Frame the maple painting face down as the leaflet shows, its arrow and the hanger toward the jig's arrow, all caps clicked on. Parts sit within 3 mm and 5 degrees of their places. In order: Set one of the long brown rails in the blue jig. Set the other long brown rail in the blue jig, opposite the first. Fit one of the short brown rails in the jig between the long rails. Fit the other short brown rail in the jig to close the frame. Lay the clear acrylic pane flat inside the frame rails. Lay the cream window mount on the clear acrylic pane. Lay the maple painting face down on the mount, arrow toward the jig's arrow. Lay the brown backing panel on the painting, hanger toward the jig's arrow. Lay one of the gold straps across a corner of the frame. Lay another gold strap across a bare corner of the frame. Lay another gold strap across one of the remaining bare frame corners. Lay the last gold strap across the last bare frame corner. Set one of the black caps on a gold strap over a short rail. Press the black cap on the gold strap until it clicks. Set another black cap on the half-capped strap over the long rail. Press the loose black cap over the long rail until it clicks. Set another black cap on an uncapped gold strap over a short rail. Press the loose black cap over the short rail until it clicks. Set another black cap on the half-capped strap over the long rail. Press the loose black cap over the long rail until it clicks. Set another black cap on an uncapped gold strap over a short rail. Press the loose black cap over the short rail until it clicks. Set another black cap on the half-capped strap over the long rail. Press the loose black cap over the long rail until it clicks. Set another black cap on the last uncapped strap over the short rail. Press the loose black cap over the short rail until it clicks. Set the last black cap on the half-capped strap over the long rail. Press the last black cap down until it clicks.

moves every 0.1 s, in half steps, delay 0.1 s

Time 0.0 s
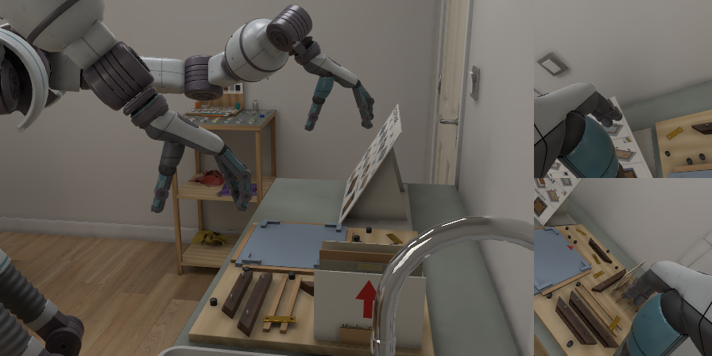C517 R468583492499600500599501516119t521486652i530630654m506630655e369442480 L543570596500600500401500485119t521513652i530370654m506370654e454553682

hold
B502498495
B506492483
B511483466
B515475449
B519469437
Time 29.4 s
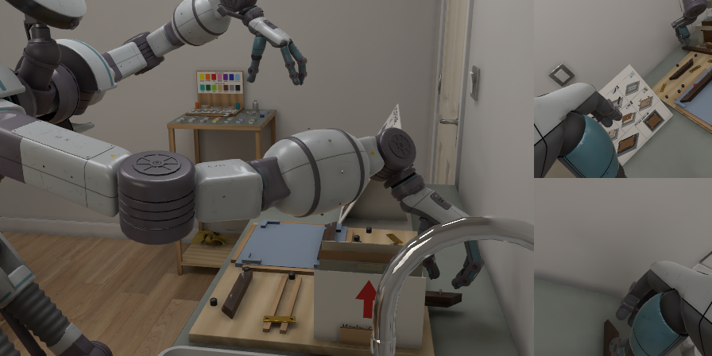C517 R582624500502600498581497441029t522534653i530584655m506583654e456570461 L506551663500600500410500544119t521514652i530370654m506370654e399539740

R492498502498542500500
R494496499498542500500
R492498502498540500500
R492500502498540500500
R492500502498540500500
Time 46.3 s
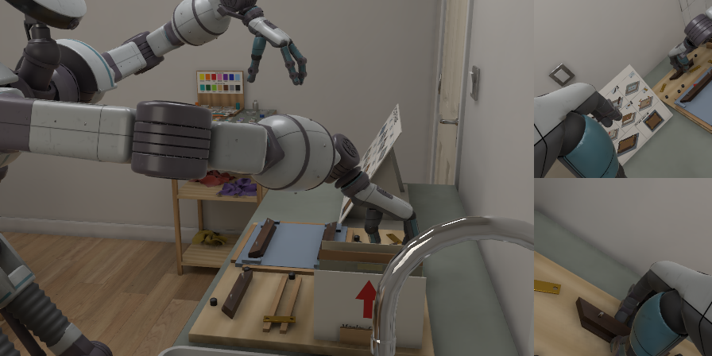C517 R566633545506600499597494477019t521537654i530577655m506577655e462550468 L506551663500600500410500544119t521514652i530370654m506370654e399538740

Rt501509497i499494498m500498498
Rt501515496i499491497m500496498
Rt501515496
R498486502i500490497m500495498
R496466503500496500500
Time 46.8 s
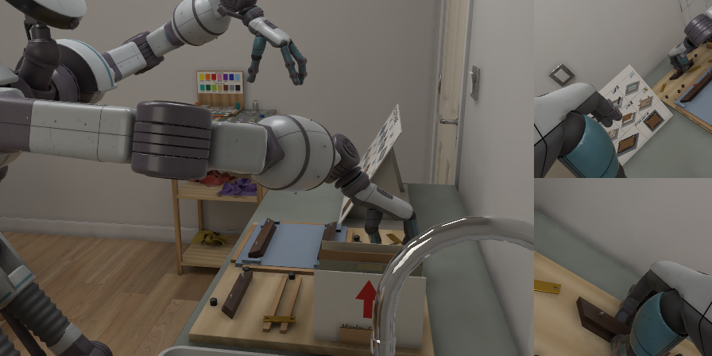C517 R566634545506600499597494477017t521539653i529576655m505577654e462550468 L506551663500600500410500544119t521514652i530370654m506370654e399538740

R488446513500488500500
R475442526500476500500e490462482
R465448538500466500500e487462478
R460458541500460500500e487470478
R458472544500458502500
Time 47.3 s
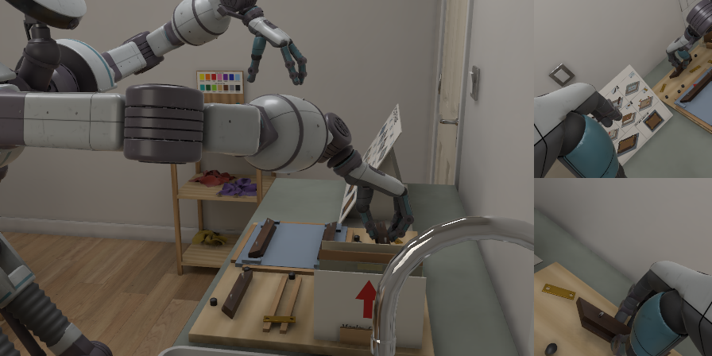C517 R560621551506600499600494495017t521539653i530576655m505576654e460543464 L506551663500600500410500544119t521514652i530370654m506370654e399538740

R460482543500458502500
R460494543502460502500
R458498545502460500500e494496489
R458500545502458500500
R458498544500458502500
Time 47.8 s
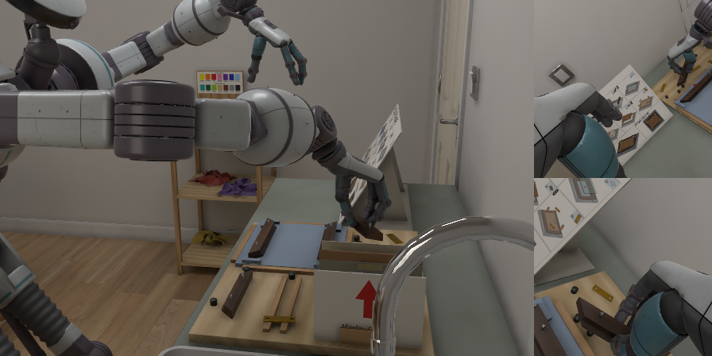C517 R550618562506600501595494530017t521539653i530576655m505576654e457541460 L506551663500600500410500544119t521514652i530370654m506370654e399538740

R458502544500458502500
R460500543502460502500e500498500
R460502543502460502500e500500500
R460500543502458502500e503498505
R458502545500458502500
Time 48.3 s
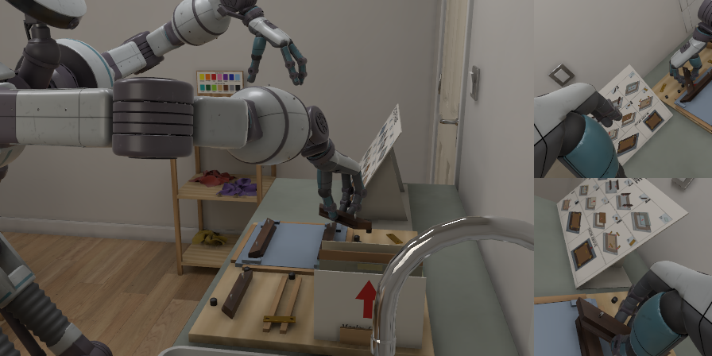C517 R539618573505600503578494562017t521539653i530576655m505576654e457540459 L506551663500600500410500544119t521514652i530370654m506370654e399538740

R460500545500458500500
R458500545500460500500
R460500543502460502500
R458502544502458502500e509524514
R458508544500458502500
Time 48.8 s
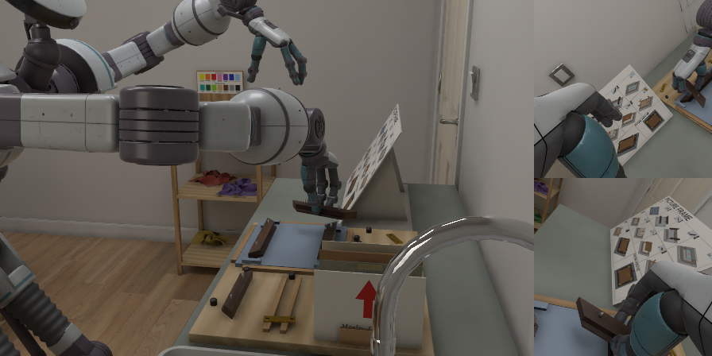C517 R529618584503600505551494586017t521539653i530576655m505576654e459543462 L506551663500600500410500544119t521514652i530370654m506370654e399538740

R460512545500460500500
R463516540500464502500
R470518533500470502500
R478520523500478502500
R487518515500486500500
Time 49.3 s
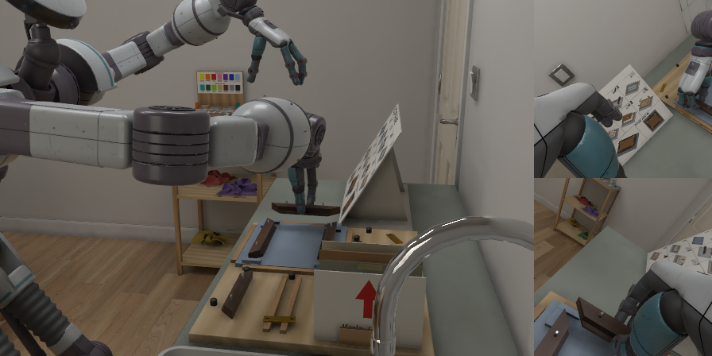C517 R520621594501600505522495597017t521539653i530576655m505576654e461551467 L506551663500600500410500544119t521514652i530370654m506370654e399538740

hold
hold
hold
hold
R500510498498502502500e500496500
R500522498e503500505
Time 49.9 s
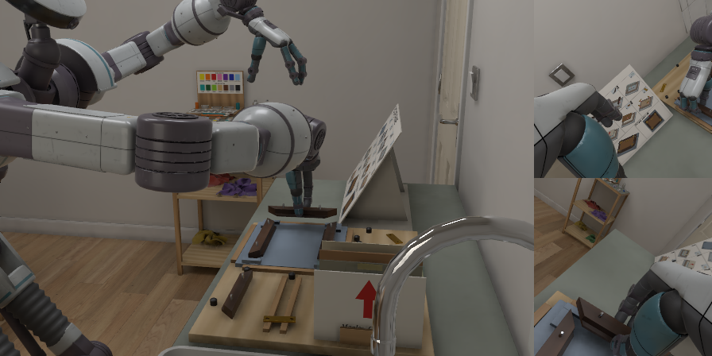C517 R518623596501600505518494598017t521539653i530576655m505576654e462554469 L506551663500600500410500544119t521514652i530370654m506370654e399538740

R500526498
R499520496
R499510494
R498506492
R499506494
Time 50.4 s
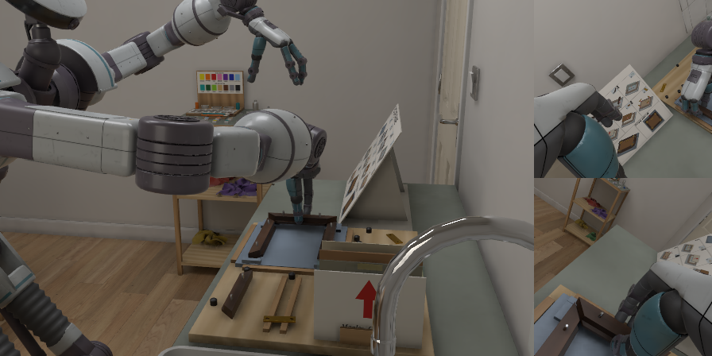C517 R518628595500600505519495598017t521539653i530576655m505576654e462556469 L506551663500600500410500544119t521514652i530370654m506370654e399538740

R499508496
R500510498
R500512498
R500514500
R500512502
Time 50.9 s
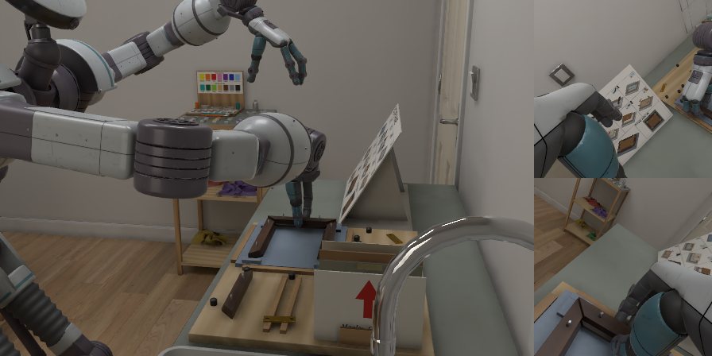C517 R518630594500600505519495598017t521539653i530576655m505576654e462557468 L506551663500600500410500544119t521514652i530370654m506370654e399538740

R500508502
hold
hold
R500486502
R500472502
R501462506499502496500e502470502
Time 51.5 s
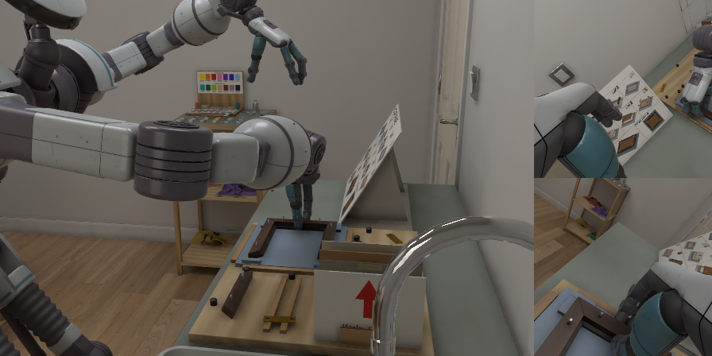C517 R518630594500600505519495598017t521539653i530576655m505576654e462557468 L506551663500600500410500544119t521514652i530370654m506370654e399538740

R499468506e502468502
R499478506501502496500
hold
hold
hold
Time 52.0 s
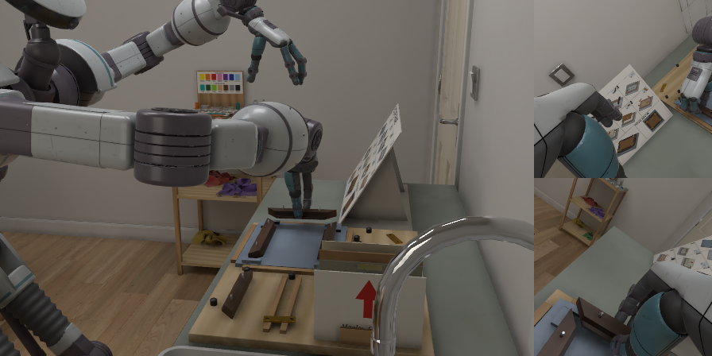C517 R518624596503600505520495598017t521539653i530576655m505576654e462553468 L505551663500600500410500544119t521514652i530370654m506370654e399538740

hold
R500506500501498504500
R500512500502496508500
R500520500
R502520498
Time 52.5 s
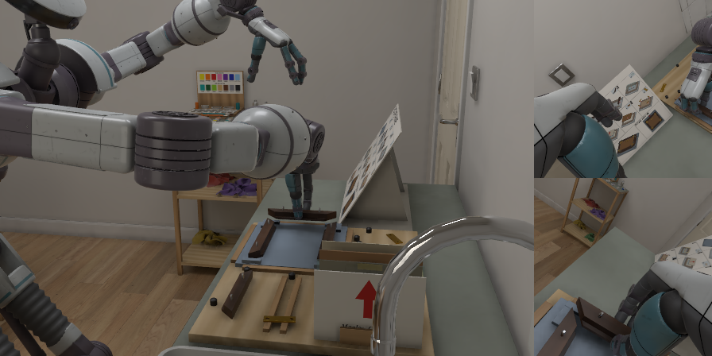C517 R518626595500600505519495598017t521539653i530576655m505576654e462555469 L505551663500600500410500544119t521514652i530370654m506370654e399538740

R499514494
R498508492
R499506494
R499508496
R500510498
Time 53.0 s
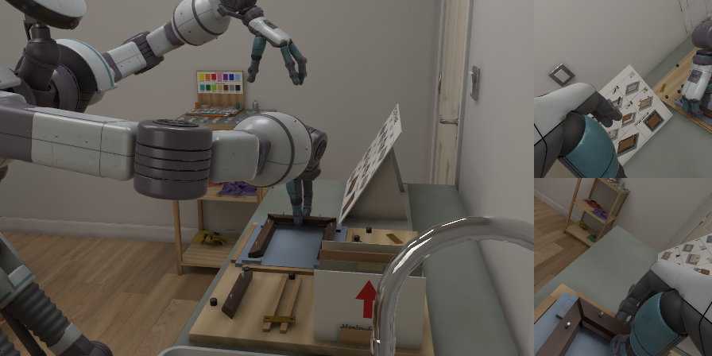C517 R518629594499600506518495598017t521539653i530576655m505576654e462557468 L506551663500600500410500544119t521514652i530370654m506370654e399538740

R500512500t500515496m501496499
R500512502
R500510502
hold
hold
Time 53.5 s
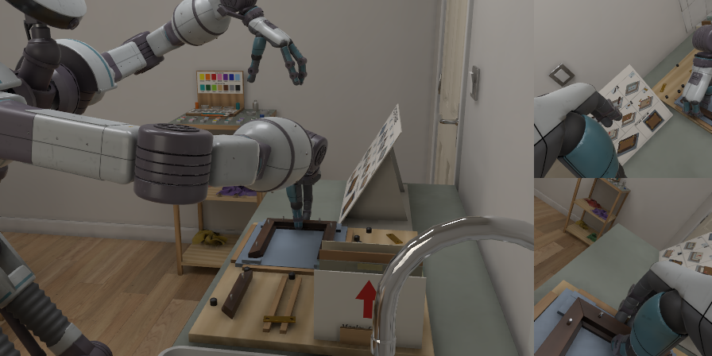C517 R518631594499600506518495598017t521539653i530576655m506577654e462559468 L506551663500600500410500544119t521514652i530370654m506370654e399538740

R500504502
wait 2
R500488500e500490498
R498474502e499478496
R499464504501502496500
R497468507501504494500
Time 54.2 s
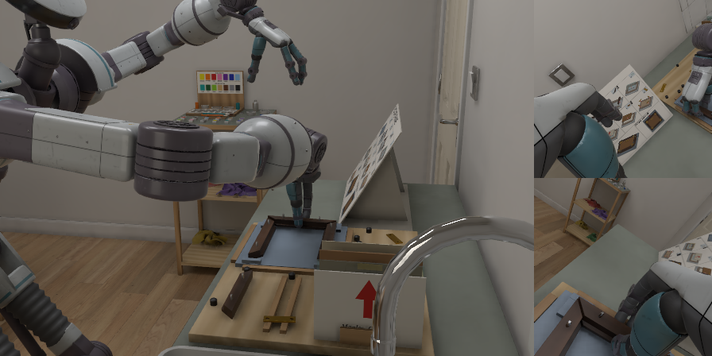C517 R518629595499600506519495598017t521539653i530576655m506577655e462557468 L506551663500600500410500544119t521514652i530370654m506370654e399538740

R498478502
hold
hold
hold
hold
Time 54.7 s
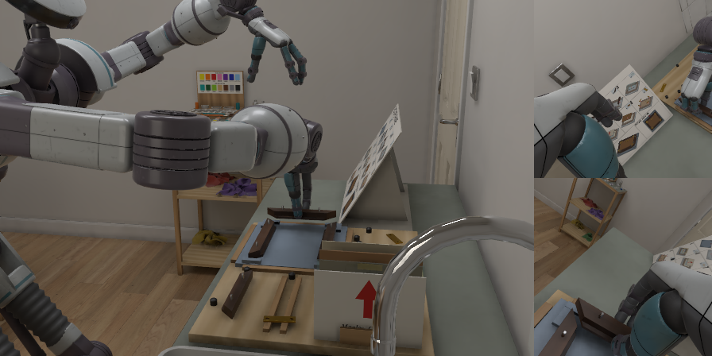C517 R518625595502600506520494598017t520539653i530576655m506577655e462553468 L506551663500600500410500544119t521514652i530370654m506370654e399538740

R502508502500500502500
R502516502501500504500t502514496m500495498
R502520500503500504500
R502516498
R501512494
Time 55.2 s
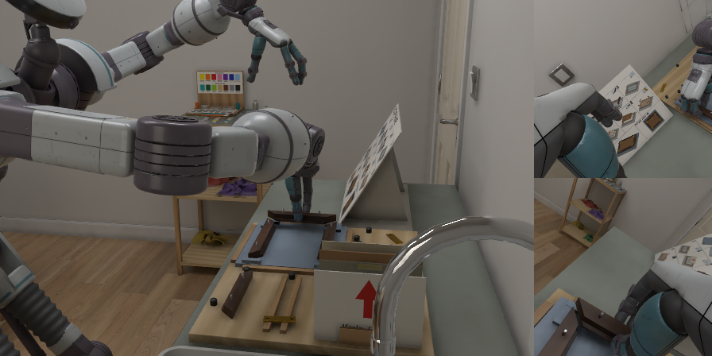C517 R518627596500600507520493598017t521539653i530576655m506577655e462556468 L506551663500600500410500544119t521514652i530370654m506370654e399538740

R499508494
R499506494
R499508496
R500510498
R500510500
